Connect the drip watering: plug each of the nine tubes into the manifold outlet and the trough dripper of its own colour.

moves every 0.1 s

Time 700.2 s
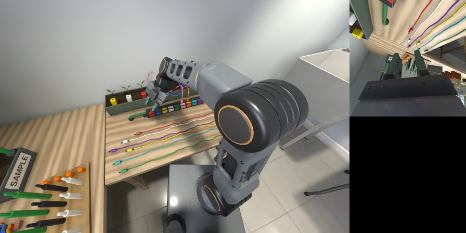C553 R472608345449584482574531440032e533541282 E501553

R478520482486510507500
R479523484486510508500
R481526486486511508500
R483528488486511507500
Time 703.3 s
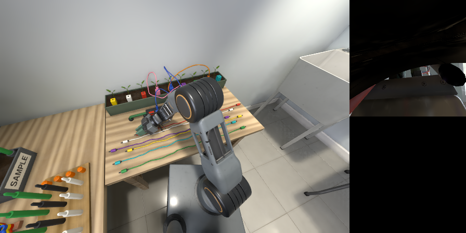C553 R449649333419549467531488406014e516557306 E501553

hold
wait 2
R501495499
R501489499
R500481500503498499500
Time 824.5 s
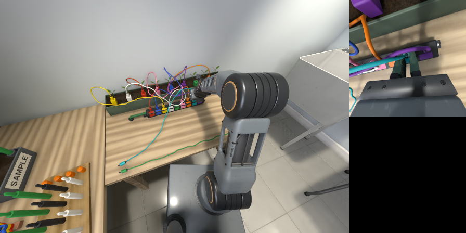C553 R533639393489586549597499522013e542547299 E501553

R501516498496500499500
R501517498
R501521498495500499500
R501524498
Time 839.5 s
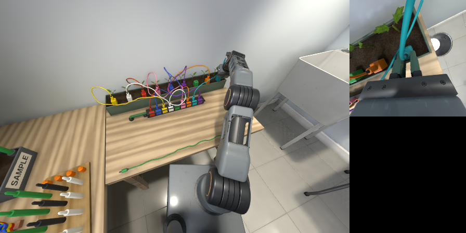C552 R583626436496587549600502505014e562580331 E501553

R500528499
R500527499
R500520499496500501500
R500511499498500501500
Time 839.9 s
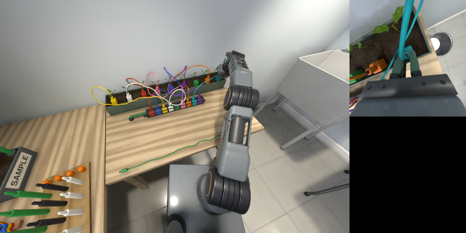C552 R583626436496587549600502505013e562580330 E501553

R500503500500500501500
R500497500501500501500
R500495500
hold
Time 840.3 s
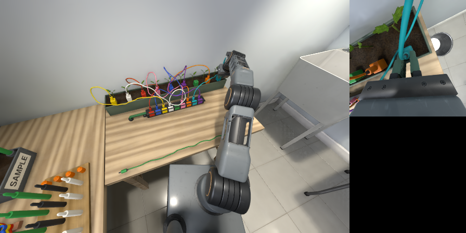C553 R582626435496587549600502505013e562578328 E501553

hold
R500495500501500500519
hold
hold
hold
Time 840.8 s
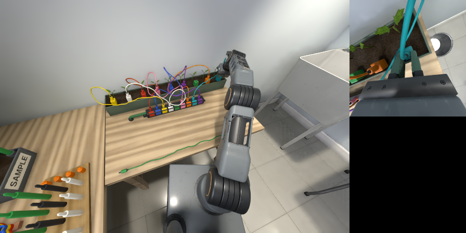C553 R582625435496587550600502505022e562579329 E501553

hold
hold
hold
hold
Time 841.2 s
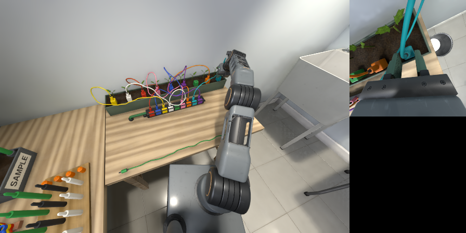C553 R583625435496587550600502505032e562578329 E501553

R500496496
R501488489
R502479480
R503473473
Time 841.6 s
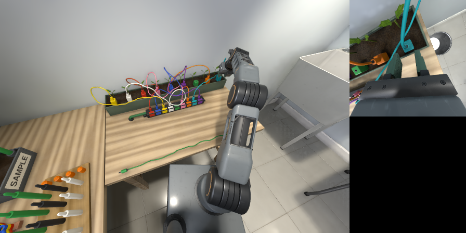C553 R583619429495586550600502505032e561572325 E501553

R503468466498501501500
R504465461495503503500
R498468457492505505500
R487476455491506506500
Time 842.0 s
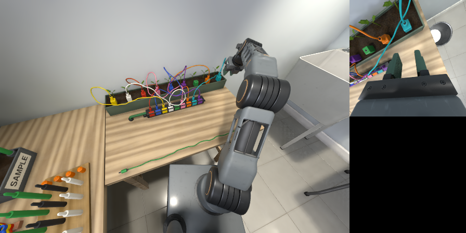C553 R583606413494589544600507500032e560558312 E501553

R477484454490507507500
R470490455489507507500
R465494457489507507500
R463497459489507507500
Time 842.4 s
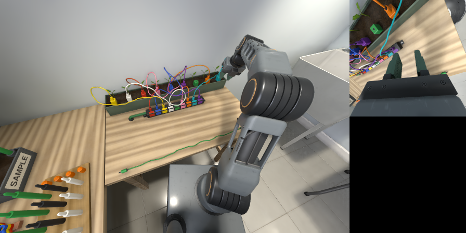C553 R570602395489594532598516488032e554547299 E501553

R462498459489507507500
R462499459489507506500
R460500460489507506500
R460500461489507507500
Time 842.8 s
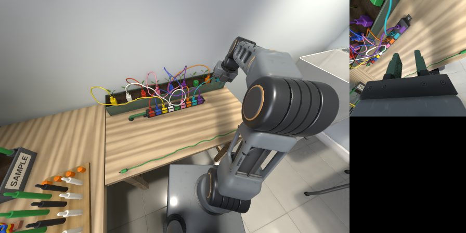C553 R554601378483596520594522475032e548542287 E501553

R460501461489506507500
R460501462489506507500
R459501462489507507500
R460501463489507507500
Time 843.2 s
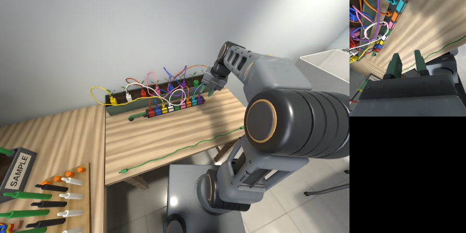C553 R538602362475596508589526463032e544539276 E501553

R460502463490507507500
R459502463489507507500
R459502463489507507500
R459502464489507507500
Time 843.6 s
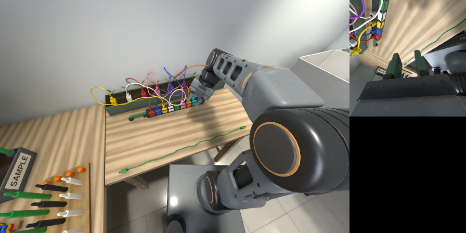C553 R521603347466594497582528450032e543538267 E501553

R459503463489507507500
R459503464490506507500
R459504464490507507500
R459504464489507507500
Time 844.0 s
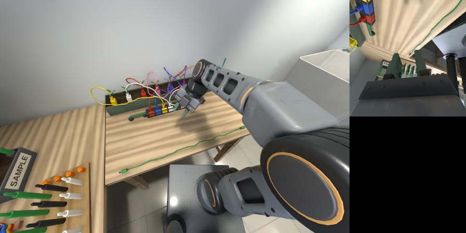C553 R504604332457590488574528438032e544538259 E501553

R459505464489507507500
R459506465489507507500
R459507464489507507500
R460508465489507507500
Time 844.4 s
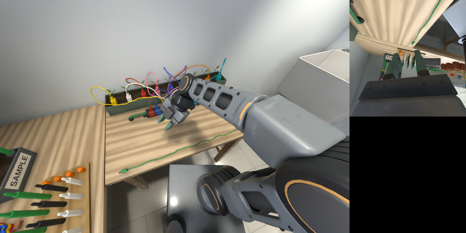C553 R488607317447583480565524428032e546538254 E501553

R460510465490507507500
R460512466490507507500
R461513467490507507500
R461515467489507507500
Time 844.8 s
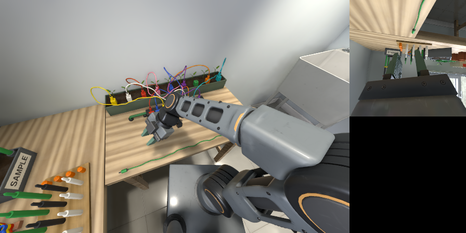C553 R472612303438574475555519419032e549538254 E501553

R462518468489507508500
R462522469489507507500
R464526471490507507500
R466530474490507507500
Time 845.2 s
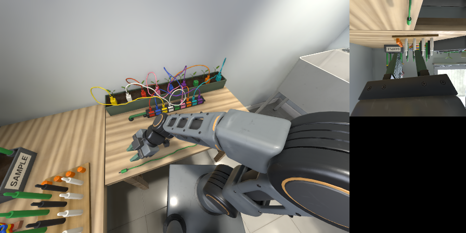C553 R457622291428564472545512412032e545538261 E501553

R470533478489507507500
R476534484489507507500
R484532490491506507500
R489528495492506506500
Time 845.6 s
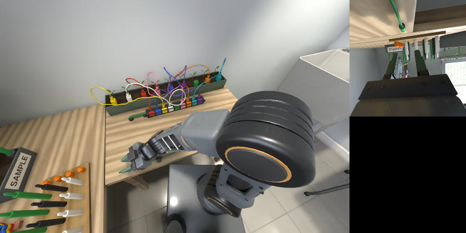C553 R448635285420553471536503407032e531539271 E501553

R494520498494505504500
R498509500
R500502500
hold
hold
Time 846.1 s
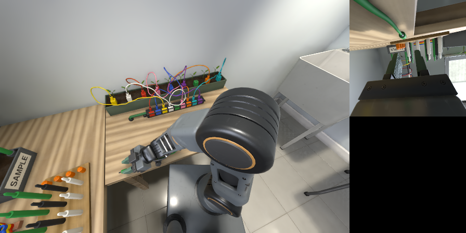C553 R447639284418550471533500406032e524541275 E501553

R494504499500500500491
R489509499
R488514499
R491516499
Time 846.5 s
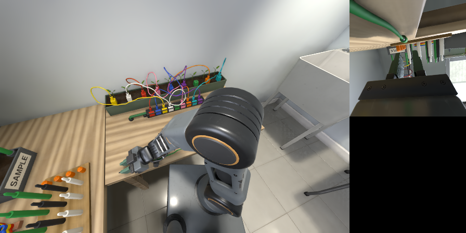C553 R444641284418550471533500406024e519543277 E501553

R493516499500499500500
R496516499
R498514499
R500510500
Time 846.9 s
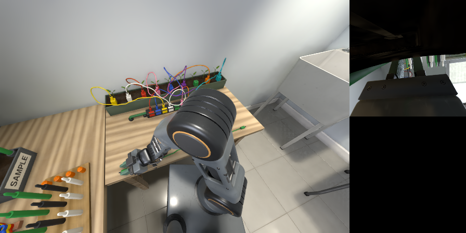C553 R442648284418550471534500406023e512546281 E501553

R500505500
hold
hold
R500502500501500499477
hold
